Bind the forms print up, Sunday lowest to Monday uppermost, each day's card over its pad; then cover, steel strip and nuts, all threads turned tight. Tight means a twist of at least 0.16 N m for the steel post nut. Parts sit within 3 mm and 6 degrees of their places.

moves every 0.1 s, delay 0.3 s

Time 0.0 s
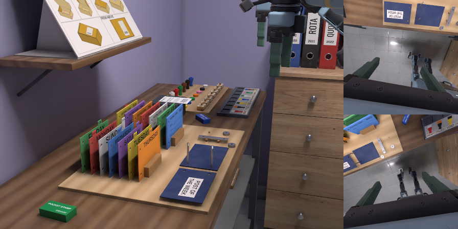C518 R573545572500600500545500589110e626510624 L560546474499600500544500590110e608511417

hold
R500497500e497503501 L500497500e494504497
R501489499e492505502 L501490500e486507493
R501481499500500501500e490502501 L501482499500500501500e484502492
R501474499e492496498 L501475499e488493494
R501472500501500501500e494491495 L501473500501500501500e492487497
R501475500e497488495 L501475500e495483498
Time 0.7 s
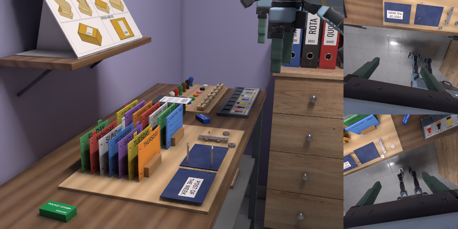C518 R573540572499600500545501589110e624511624 L560541474498600500544501590110e604512415

R501479500e499486496 L501479499e498480498
R500479500e500486496 L500479500e499478499
R499481500e500487495 L499480500e499478500
R498487501499500499500e501490496 L498486500499500499500e499479500
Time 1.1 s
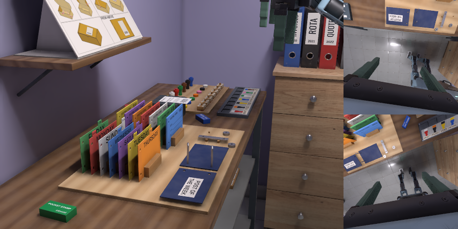C518 R574528572498600501545500589110e622505623 L561530474498600501544500590110e601505414

R497497502499500498500e500497498 L498496501e497485499
R497503501e498503499 L498502502500500499500e497495499
L498502501e498500500
Le499502501
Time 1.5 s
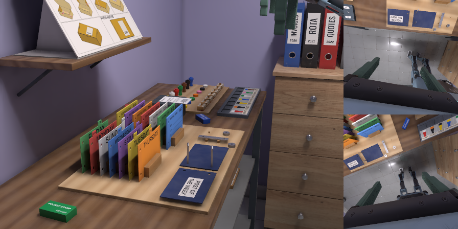C518 R573523572500600500545500589110e622501621 L560524474499600500544501590110e601496414

hold
hold
R501499500
R501500499499500500500
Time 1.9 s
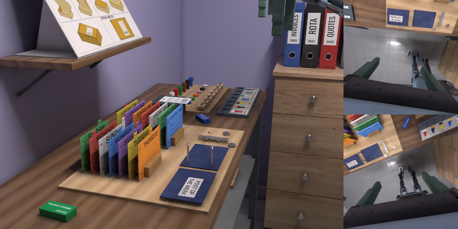C518 R573524572500600500545500589110e622502621 L560524474499600500544500590110e600497414

R501501497497500499500
R501502495495500499500e501502504
R502502494492500498500e501503506
R503502492490500498500e502502508
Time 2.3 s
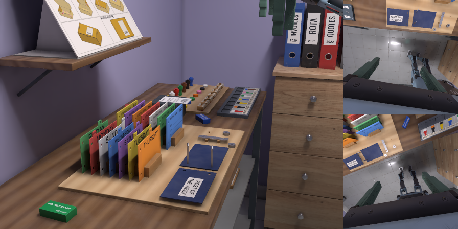C518 R573524571501600498545502589110e622503621 L560524474499600500544500590110e600497414

R504502490488500497500e502504509
R505502488486500496500e502508511
R506499486484500496500e503507512
R507500485483501495500e503508513
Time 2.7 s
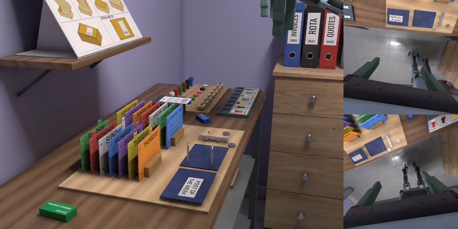C518 R574525568504599483545513588110e622504624 L560524474499600500544500590110e600497414

R508496484481502494500e504508514
R508492484478503492500e505510516
R508488484477504491500e506512517
R508485485476506490500e505514517
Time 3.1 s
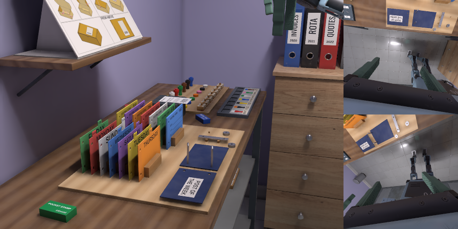C518 R577525561510590458548533581110e624508630 L560524474499600500544500590110e600496414

R507479487474507489500e507515519
R505475490473508487500e508515519
R503471494472509486500e509515519
R499467499471510484500e511516520
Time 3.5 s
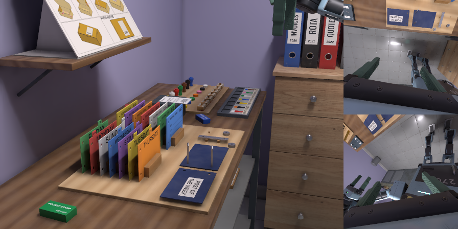C518 R580518554516566427560552560110e627513638 L560524474499600500544500590110e600497414

R495465505471511482500e512517520
R490464511471512479500e512518519
R485463518471513477500e514518519
R480467526471514476500e516518520
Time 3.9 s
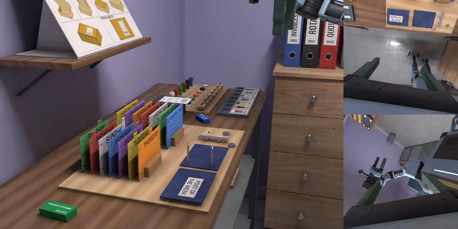C518 R580504554513525404580555525110e631520646 L560524474499600500544500590110e600497414

R475472534471515474500e517518519
R470479541472515471500e518519518
R466486546473515470500e519518517
R463498551474515468500e520518517
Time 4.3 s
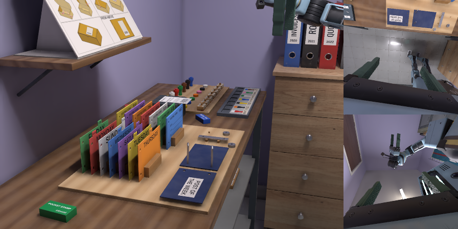C518 R570488567488474404597518483110e638528654 L560524474499600500544500590110e600497414

R463508554474514466500e521517516
R465520556475513465500e522516515
R468531555476513465500e524515514
R473542554477512464500
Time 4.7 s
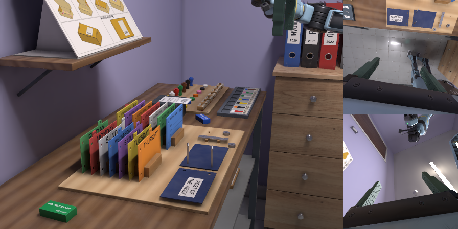C518 R556488588455455423589468467110e647535662 L560524474499600500544500590110e600497414

R479551551479511463500
R485559547479509462500
R494562541480508463500e525508510
R503566535481507463500
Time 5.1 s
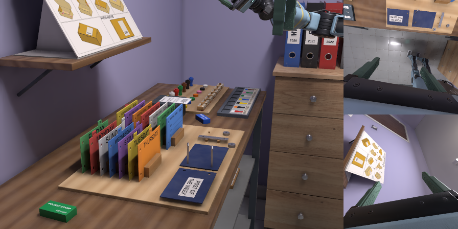C518 R544509614417471452543413477110e658542667 L560524474499600500544500590110e600497414

R512567528481506464500e525509507
R520564522482505465500e525509506
R526562516483503466500e524506505
R531557511483502467500e523504505
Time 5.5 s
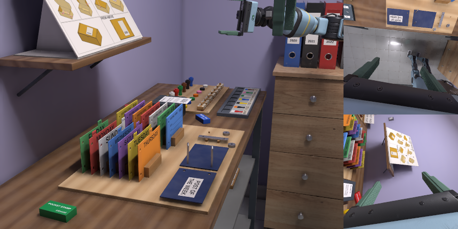C518 R546535627407503464496400502110e670545671 L560524474499600500544500590110e600496414

R536550505484502469500e522502504
R540545501485501470500
R541536498485500473500
R542532496486499474500
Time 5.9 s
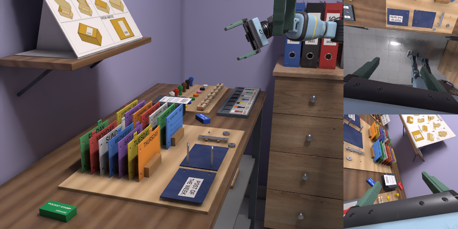C518 R560560632416539463450419529110e680548673 L560524474499600500544500590110e600497414

R541526494487498476500
R540520493488498479500
R538515492490497481500
R535511492491497483500
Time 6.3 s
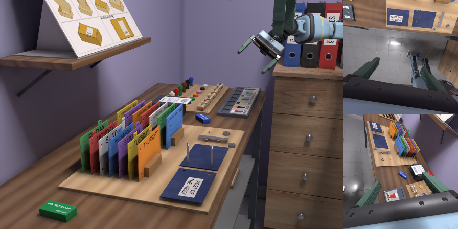C518 R579574630435558451424452544110e689547674 L560524474499600500544500590110e600496414

R531508493491498485500
R527505493492498487500
R523503494494498489500
R519502495495498491500
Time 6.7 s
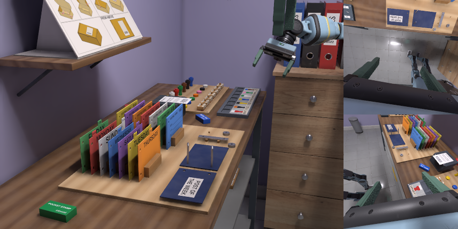C518 R596580626455564438413484546110e696547674 L560524474499600500544500590110e600496414

R515501496496498493500
R510500497497498495500
R506500499498499497500
hold
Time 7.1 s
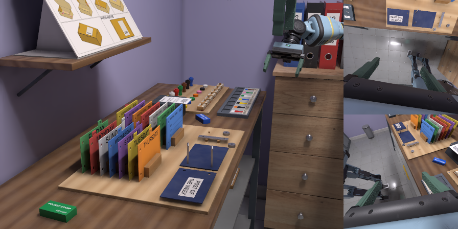C518 R603581624464565433411497545110e699546673 L560524474499600500544500590110e600496414

hold
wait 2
L500501501501499499500
L500502503503499499500
L501504505505498499500
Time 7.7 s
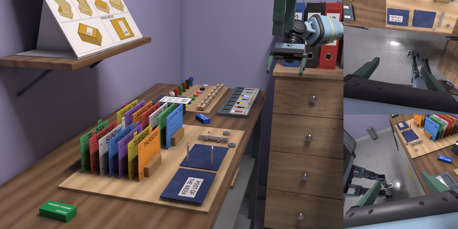C518 R605581624466564431410500544110e699546673 L560524474499600500544500590110e600496414

L501506507507497498500e501506496
L501506510510497497500e502507495
L502506513512496496500e501510494
L502507515514495495500e500514493
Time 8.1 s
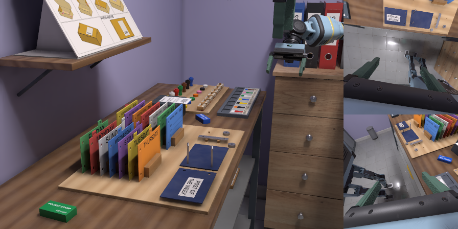C518 R605581624466564431410500544110e699546673 L560526476501600507541493591110e600498413

L502507518516494493500e499516492
L502505521518493492500e499518492
L502503524520491491500e499520492
L503501526522490489500e498523492
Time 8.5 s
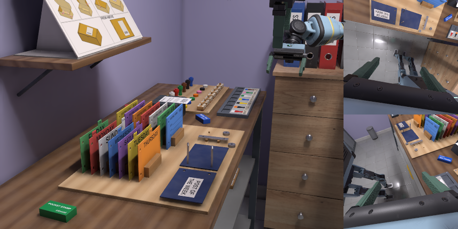C518 R605581624466564431410500544110e699546673 L561529483508596528533470590110e600504410

L502496528523490487500e496524493
L500494530524490485500e495526494
L499490531526489483500e494528496
L498485531526489480500e492531497
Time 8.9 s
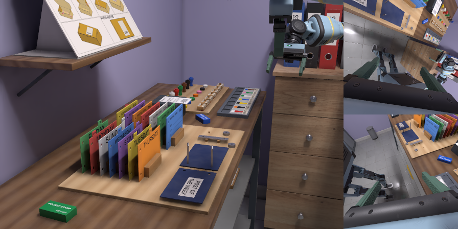C518 R605580624466564431410500544110e699546673 L562529494517579559512439578110e599513407

L496481530526489477500e491530499
L492479529526489474500e489533501
L489476527526489471500e486533505
Re500500500 L486475526525490468500e486531507
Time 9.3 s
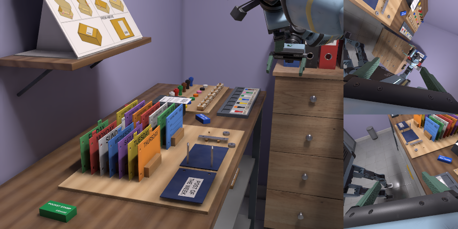C518 R605581624466564431410500544110e699546673 L561523508524544587478415548110e596526405

L482478525523492466500e484530510
L479481525521493463500e481531514
L477481526519495461500e481527516
L475492528517497458500e480526519
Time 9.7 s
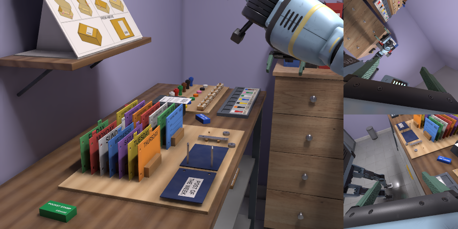C518 R605582623467564431410501544110e699547673 L555513519520498598433427512110e590540408

L475498531514498457500e479524522
L477507536510500456500e478522525
L481514541506502455500e477519528
L488522546502503455500e477515530
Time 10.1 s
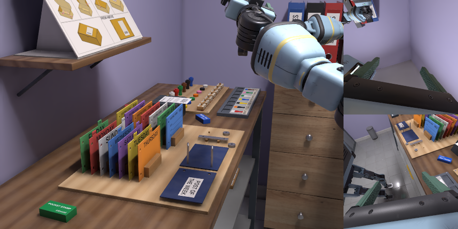C518 R605581624466564431410500544110e699546673 L545508532501466594402481495110e581552417

L495531551498504456500
L503536553495506456500
L507537551493505455500
L507533545491504454500
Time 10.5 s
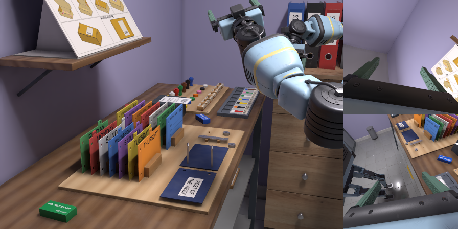C518 R605581624466564431410500544110e699546673 L539518552482469593412548499110e570558431

L507529539491502453500
L510529535489500453500
L517531532487500455500e485493535
L524531527485499459500e486488534
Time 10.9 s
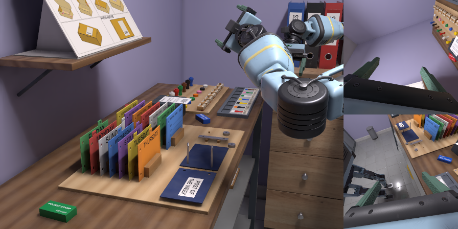C518 R605581624466564431410500544110e699546673 L542532572475496597464593495110e562558447

L530532522483497462500e488486533
L534531516480496465500e490485533
L536529510478495469500e491483531
L537529504477494473500e493482531
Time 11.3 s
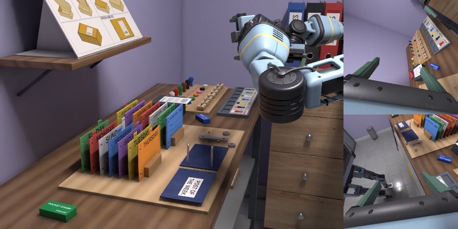C518 R605581624466564431410500544110e699546673 L553546585482532593527592473110e556555462

L537526498477494477500e495482530
L535522493476493481500e496482527
L532520488476492484500e498482527
L530516485477492488500e500482525
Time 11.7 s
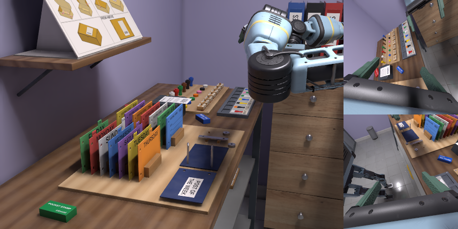C518 R605581624466564431410500544110e699546673 L569558587496566575564559451110e553547476

L527513482477493491500e501483523
L523510481478493493500e501484522
L519508481480493496500
L516505481482493498500
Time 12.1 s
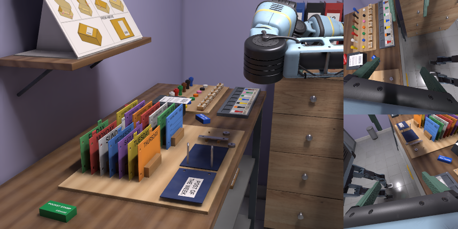C518 R605580624466564431410500544110e699546673 L582566580503589546579526445110e553539487

L513502482483493499500
L510502483485494500500
L508501485488496501500
L507500487490496501500
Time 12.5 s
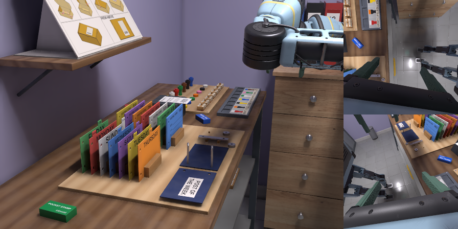C518 R605580624466564431410500544110e699546673 L590568572504598520586507449110e554533495

L505499490491497502500
L503499493493498501500
L502499496496499501500
L501500497
